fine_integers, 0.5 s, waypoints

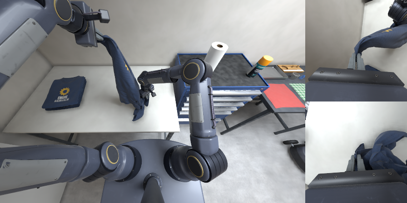R 510 42 923, 9 -4 -100, -68 73 -8, 7. L 496 221 1378, 76 0 -65, -65 0 -76, 4. Base. Head 0 57. Camera 43 1 1587, 54 0 -84, 0 -100 0
51013,4175,92328,-11226,28603,-990,678,49633,22082,137834,-17047,17079,-7864,386,0,0,0,1,9992

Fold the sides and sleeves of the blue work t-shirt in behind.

49479,-322,98866,-13503,27151,-2005,524,48078,23740,137933,-17308,17358,-7570,0,0,7,1,-2,9988
